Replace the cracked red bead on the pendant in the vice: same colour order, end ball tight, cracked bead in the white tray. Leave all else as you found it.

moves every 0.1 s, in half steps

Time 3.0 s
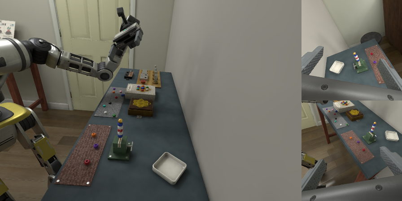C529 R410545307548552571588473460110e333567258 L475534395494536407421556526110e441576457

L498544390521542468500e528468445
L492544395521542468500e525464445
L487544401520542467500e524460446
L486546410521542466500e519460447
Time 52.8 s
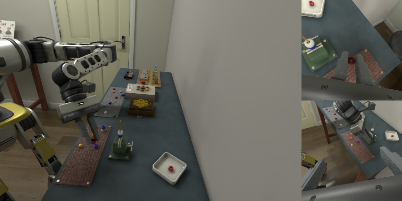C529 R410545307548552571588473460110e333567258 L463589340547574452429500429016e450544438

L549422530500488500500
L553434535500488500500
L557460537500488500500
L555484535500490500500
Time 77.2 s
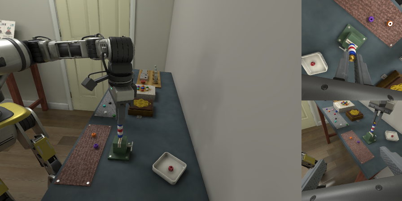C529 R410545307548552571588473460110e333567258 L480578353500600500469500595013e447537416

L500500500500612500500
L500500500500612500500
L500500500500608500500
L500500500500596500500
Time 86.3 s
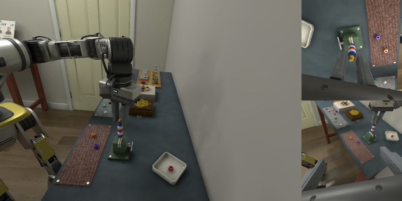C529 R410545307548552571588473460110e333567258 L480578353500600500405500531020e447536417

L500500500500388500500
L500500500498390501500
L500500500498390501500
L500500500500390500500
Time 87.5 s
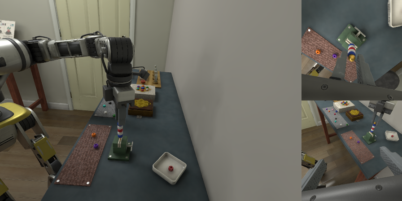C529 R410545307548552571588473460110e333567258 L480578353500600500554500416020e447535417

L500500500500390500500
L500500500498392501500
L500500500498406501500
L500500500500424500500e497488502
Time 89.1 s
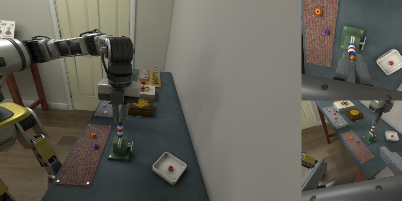C529 R410545307548552571588473460110e333567258 L480578353500600500600500497013e446533417

L500500500500562500500
L500500500500588500500
L500500500500602500500
L500500500500608500500
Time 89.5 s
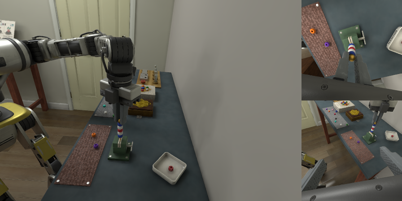C529 R410545307548552571588473460110e333567258 L480578353500600500587500450013e447534417

L500500500502610499500
L500500500502612499500
L500500500500612500500
L500500500500610500500
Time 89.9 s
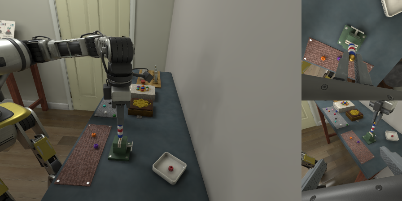C529 R410545307548552571588473460110e333567258 L480578353500600500523500403013e447535417

L500500500500610500500
L500500500500612500500
L500500500500612500500
L500500500500610500500
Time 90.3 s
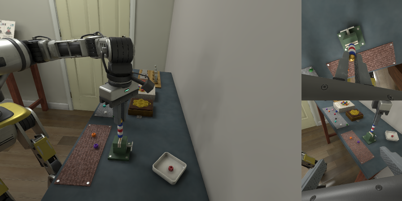C529 R410545307548552571588473460110e333567258 L480578353500600500436500423013e447536417

L500500500500610500500
L500500500500610500500
L500500500500612500500
L500500500500612500500
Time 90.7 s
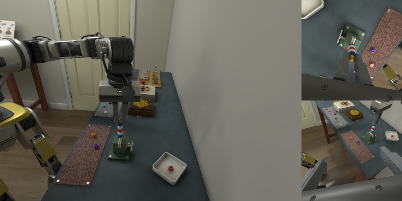C529 R410545307548552571588473460110e333567258 L480578353500600500400500494013e447536416

L500500500500610500500
L500500500499610498500
L500500500499612498500
L500500500500612500500
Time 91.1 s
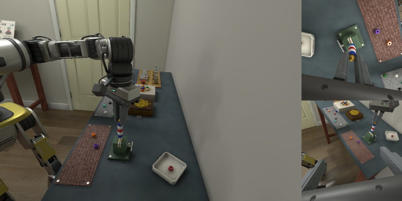C529 R410545307548552571588473460110e333567258 L480578353500600500427500568013e447537417

L500500500502612499500
L500500500500612500500
L500500500500612500500
L500500500500610500500
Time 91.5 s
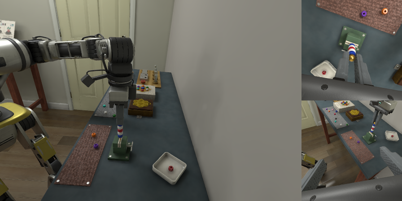C529 R410545307548552571588473460110e333567258 L480578353500600500500500600013e447537417

L500500500500610500500
L500500500500598500500
L500500500500578500510
L498500501502546499507
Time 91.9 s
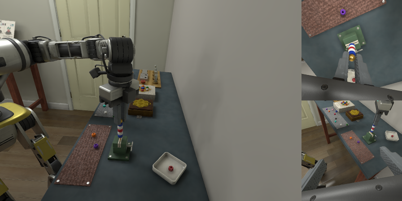C529 R410545307548552571588473460110e333567258 L480578353500600500564501577019e447538416

hold
L500500500500504500500
hold
hold
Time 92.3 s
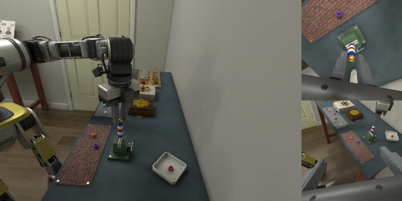C529 R410545307548552571588473460110e333567258 L480578353500600500570500572020e447538416

hold
L500488500
L500474500499500498540
L495456504493500491500
L487446510485500481500
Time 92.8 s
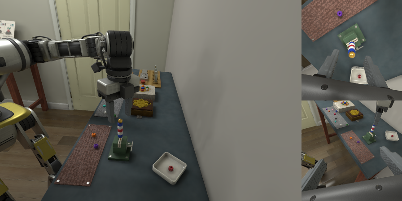C529 R410545307548552571588473460110e333567258 L479573353503600498570500571060e447535418

L473452524480498475500
L454468536479500473500
L440476544478500472500
L436478548477500470500
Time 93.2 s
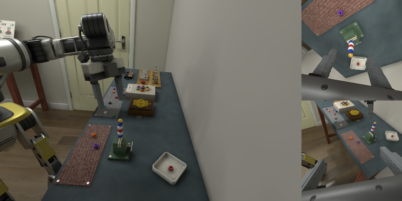C529 R410545307548552571588473460110e333567258 L472566359520597485569497572060e448534438

L436480548478500472500
L442484545482500476500
L457488533486500483500
L472492519491500489500e489496534
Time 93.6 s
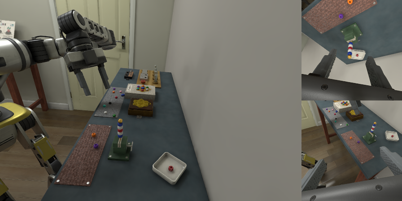C529 R409545307548552571588473460110e333567258 L459561370540586470568494573060e445534455

L486496508495502494500
hold
hold
L500502500501500502500
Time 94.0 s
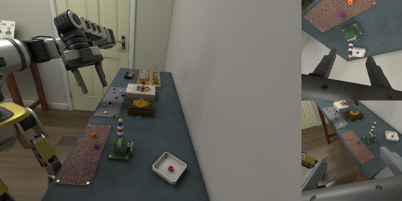C529 R410545307548552571588473460110e333567258 L457561371543584467568494573060e444534457

hold
L500500500
hold
hold
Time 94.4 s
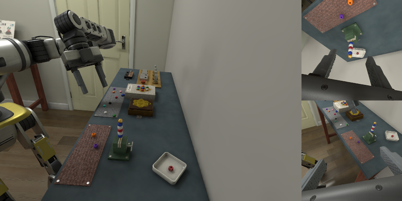C529 R410545307548552571588473460110e333567258 L457561371542585468568494573060e444534457

hold
hold
hold
hold
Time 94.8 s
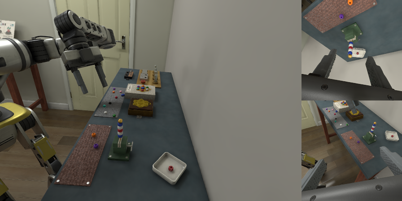C529 R410545307548552571588473460110e333567258 L457561371542585468568494573060e444534457

done
